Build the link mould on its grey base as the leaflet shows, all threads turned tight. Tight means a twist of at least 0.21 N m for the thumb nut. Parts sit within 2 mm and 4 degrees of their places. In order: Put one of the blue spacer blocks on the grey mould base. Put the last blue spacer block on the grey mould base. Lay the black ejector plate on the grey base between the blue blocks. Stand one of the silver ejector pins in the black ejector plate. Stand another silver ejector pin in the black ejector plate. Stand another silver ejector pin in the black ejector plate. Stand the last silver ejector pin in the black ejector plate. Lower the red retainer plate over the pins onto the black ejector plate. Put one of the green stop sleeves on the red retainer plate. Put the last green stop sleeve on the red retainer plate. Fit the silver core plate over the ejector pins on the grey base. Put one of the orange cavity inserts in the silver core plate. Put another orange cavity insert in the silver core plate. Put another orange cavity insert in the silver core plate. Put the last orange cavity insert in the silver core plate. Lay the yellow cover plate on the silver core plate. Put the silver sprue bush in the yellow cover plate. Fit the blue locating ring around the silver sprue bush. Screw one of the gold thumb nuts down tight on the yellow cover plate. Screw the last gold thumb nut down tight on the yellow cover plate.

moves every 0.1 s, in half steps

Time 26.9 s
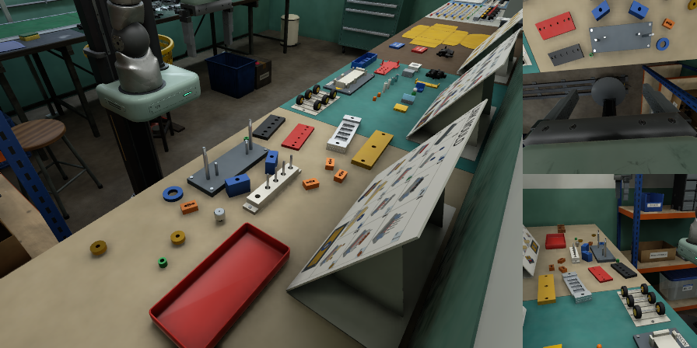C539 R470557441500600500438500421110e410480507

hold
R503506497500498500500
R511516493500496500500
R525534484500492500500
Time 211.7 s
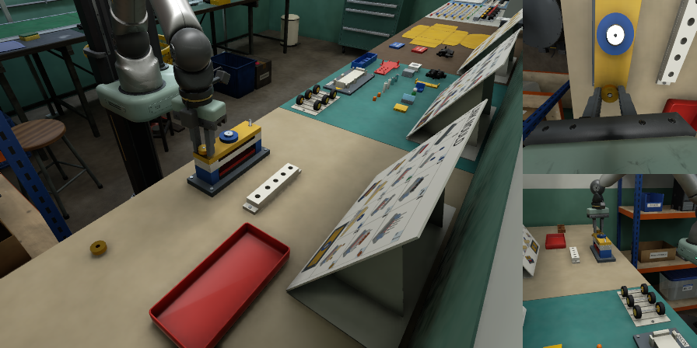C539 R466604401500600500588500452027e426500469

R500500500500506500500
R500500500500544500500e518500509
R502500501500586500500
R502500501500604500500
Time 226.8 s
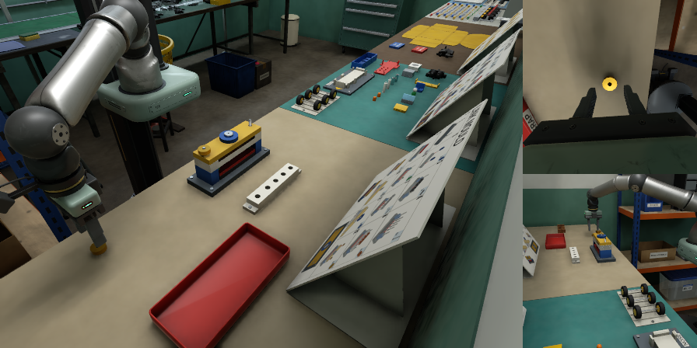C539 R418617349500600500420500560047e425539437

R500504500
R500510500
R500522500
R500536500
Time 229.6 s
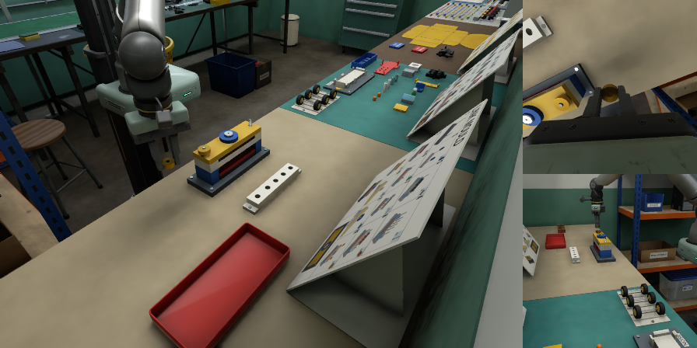C539 R451601387500600500418500442027e436506467

R566468575500440500500
R567468573502442501500e503466555
R567470573502442501500
R568470576500440500500
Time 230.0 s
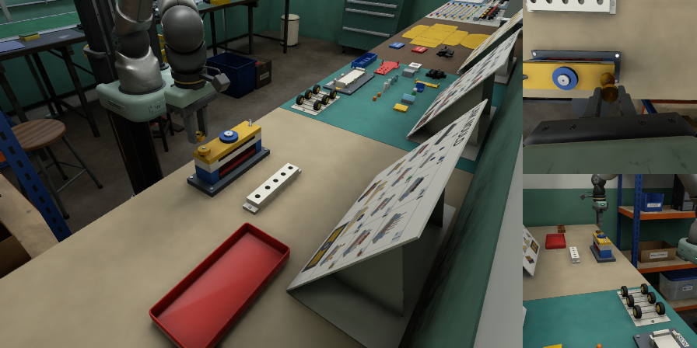C539 R466594404500600500452500412027e436498479

R566468575500440500500
R566470575502440501500
R566470575502442501500
R566470575500442500500
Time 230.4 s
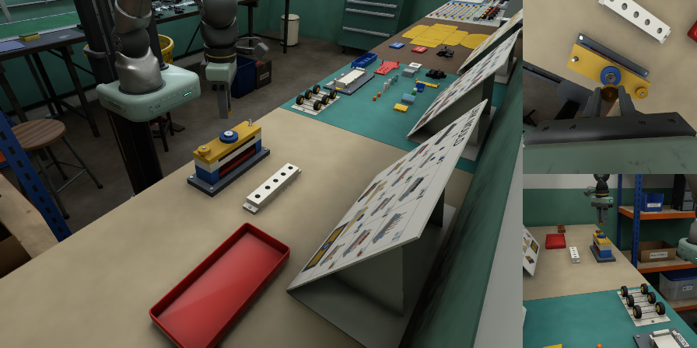C539 R480587420500600500496500400027e434493488

R563478572501438498500
R559494566502436501500
R547520551500436500500
R531546533500440500500
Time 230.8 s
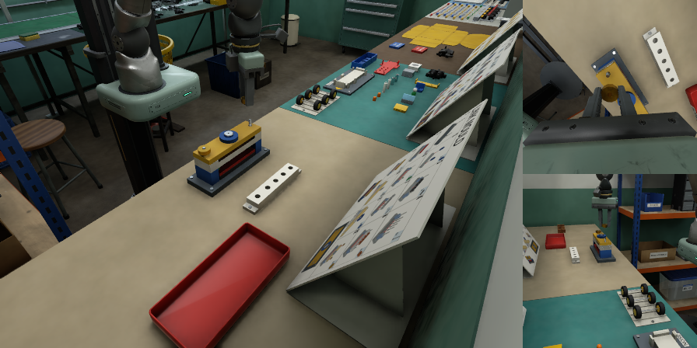C539 R492589434500600500543500410027e434491492

R514554514501454498500
R505542504501474498500
R500524500500488500500
hold
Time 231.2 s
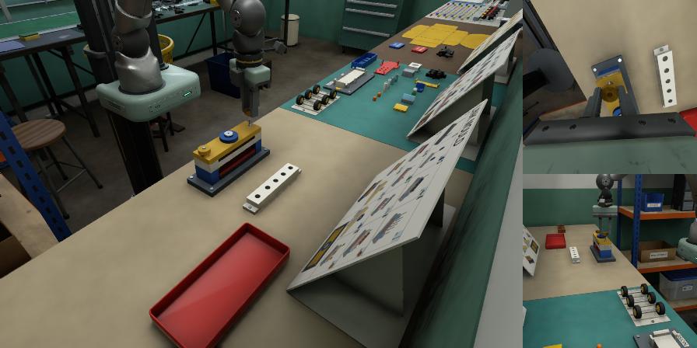C539 R493597435500600500559500419027e436493490

R500502500
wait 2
R500502500
R500506500
R500510500
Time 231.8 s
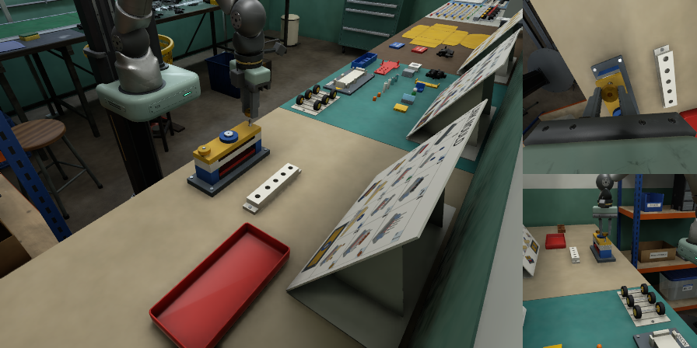C539 R493597435500600500559500419027e437494489

R498512499e507502505
R498510499
R500510500498500499500
R500510500
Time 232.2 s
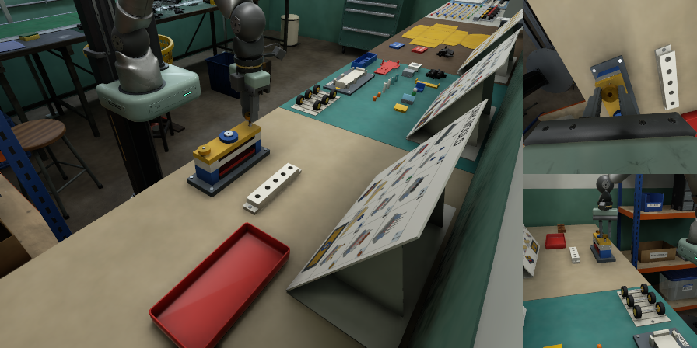C539 R492600435500600500559500419027e438494490

R500508500
R500508500
R500508500
R500508500
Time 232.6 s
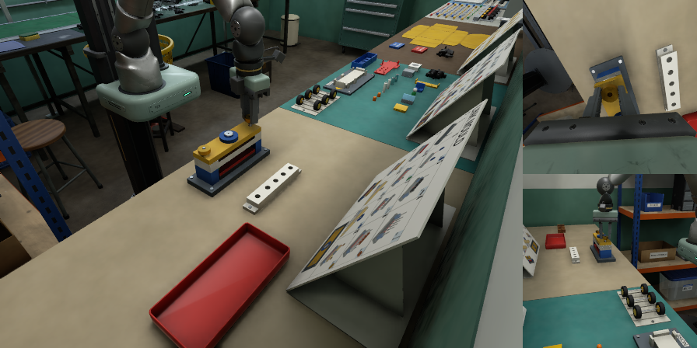C539 R492601435500600499559499419027e438495489

R500508500
R500508500
hold
hold
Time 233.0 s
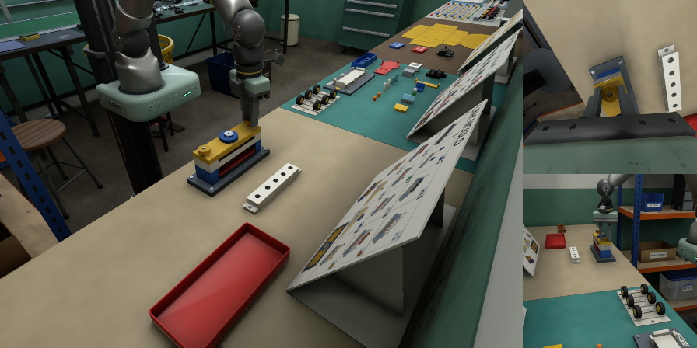C539 R492603434500600499559499419027e439495489

R500502500500546500500
R500502500501592498500
R500502500500608500500
R500502500500610500500
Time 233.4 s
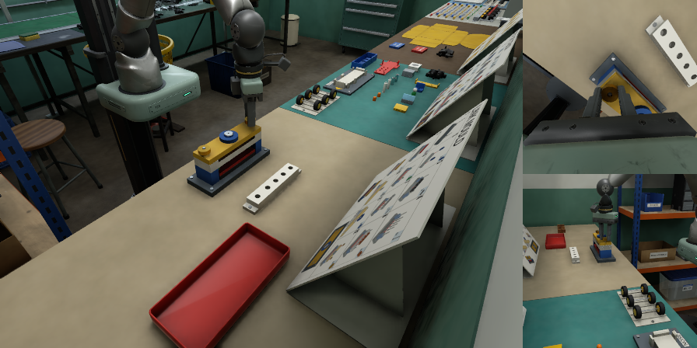C539 R492603434500600500509500400027e442496492

R500502500500610500500
R500502500500610500500e526510527
R500502500500608500500
R500502500500608500500
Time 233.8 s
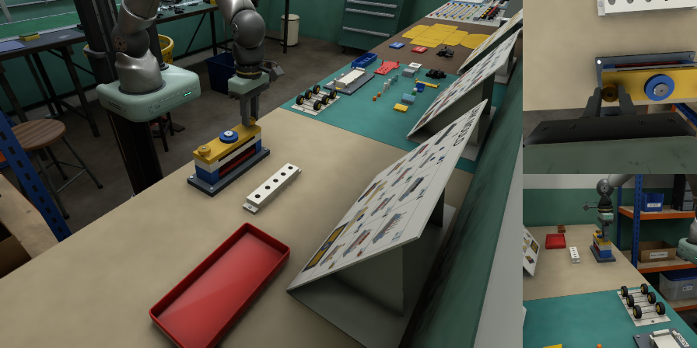C539 R492603434500600500433500426027e446497497

R500502500500608500500
R500502500500608500500
R500502500500608500500
R500502500500608500500e530518528
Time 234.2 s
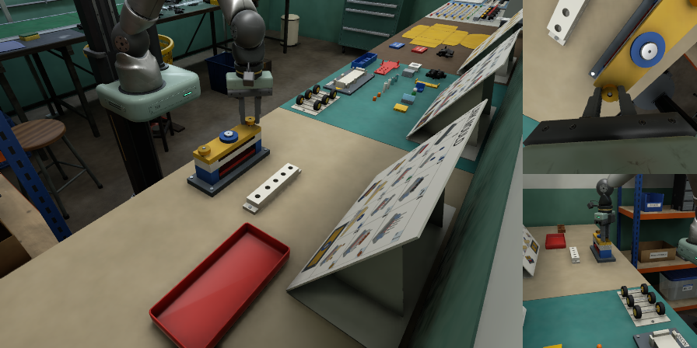C539 R492603434500600500400500499027e451500502

R498502499500610500500
R498502499500608500500
R498502499500608500500
R500502500499608502500
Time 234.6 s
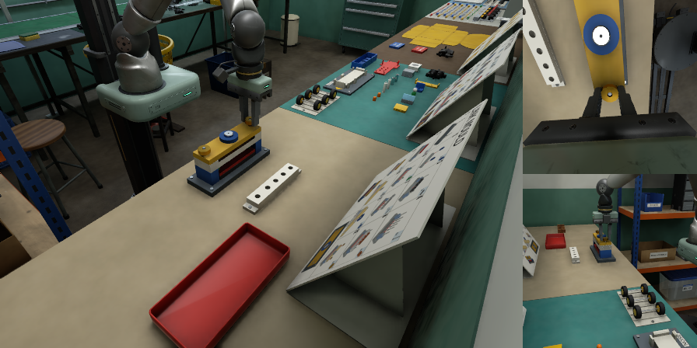C539 R492603434500600500432500573027e457504507

R500502500499608502500
R499502502500606500500e531528526
R500502500500590500500
R500502500500568500500
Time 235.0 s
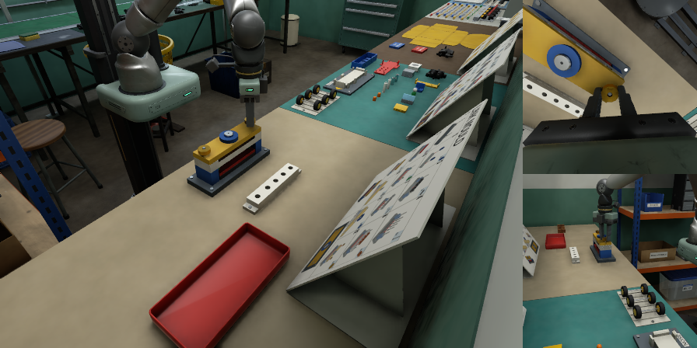C539 R492603434500600500501500600027e463509512

R500502500500538500500
R500502500500514500500
hold
hold
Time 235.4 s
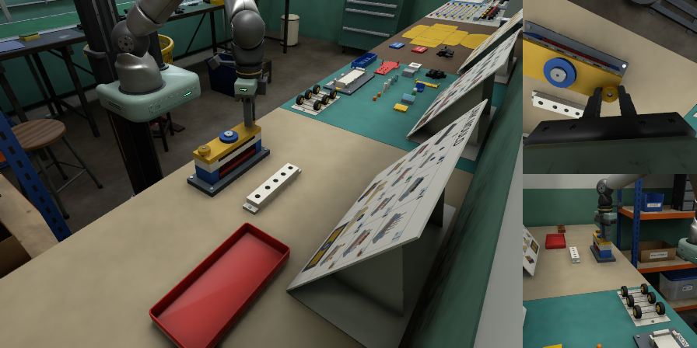C539 R492603434500600500519500598027e464510513

R500502500500500500511
R500502500500494500500
R498502499500456500500
R498500499498414499500
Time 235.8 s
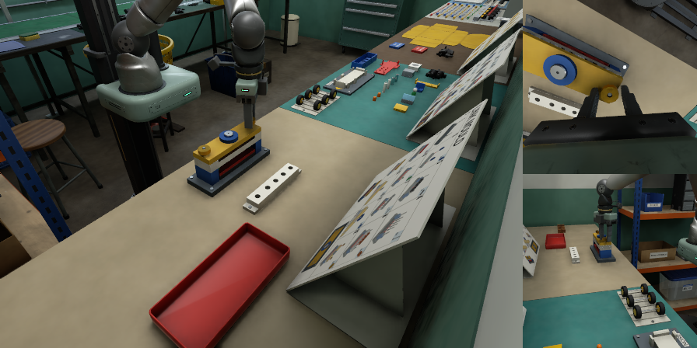C539 R492603434500600500506500600038e463509512

R498500499500396500500
R500500500500394500500e476478478
R501500498500394500500
R502500501500394500500
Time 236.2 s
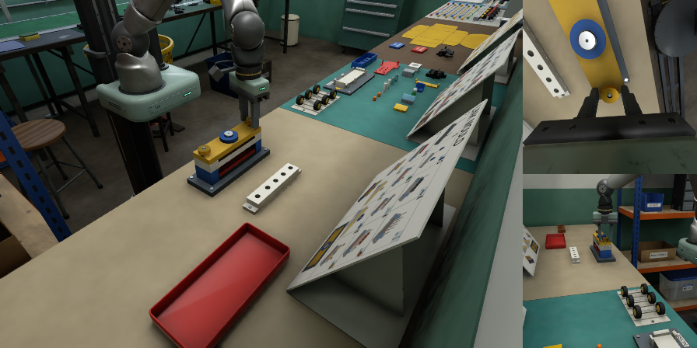C539 R492603434500600500432500574038e458504507

R500500500500394500500
R500498500500394500500
R500498500500394500500
R502500501500396500500e480490478
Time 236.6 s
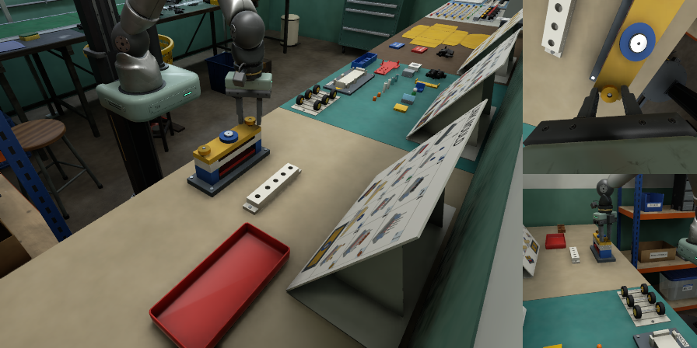C539 R492603434500600500400500502038e451500502

R502500501500396500500
R500500500500394500500
R498500499502394501500
R500500500502394501500
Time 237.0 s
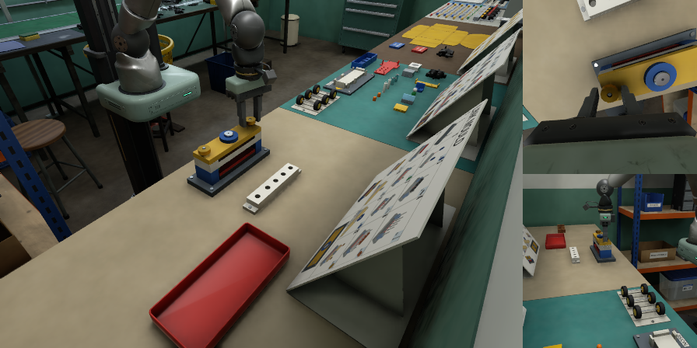C539 R492603434500600500429500429038e446498496

R502500501500394500500
R502500501500394500500e483494483
R500500500500394500500
R500500500500394500500
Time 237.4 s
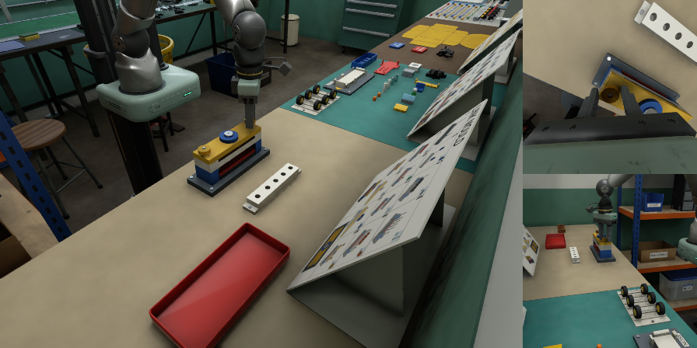C539 R493603434499600500503500400038e442496492

R497500501501396498500
R499500502500394500500
R500500500500394500500e485498484
R500500500500394500500
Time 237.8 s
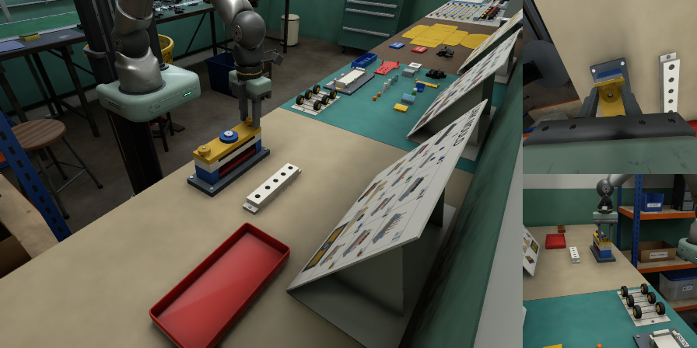C539 R492603435500600500574500433038e438495487

R500500500500394500500
R500500500500396500500
R500500500500396500500
R498500499500398500500
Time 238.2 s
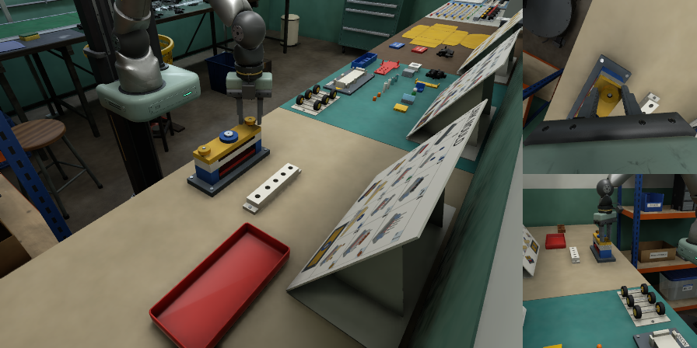C539 R492603435499600499600501507038e434495483

R498500499500412500500
R500500500502432501500
R501500503503462499500
R500500500501488498500
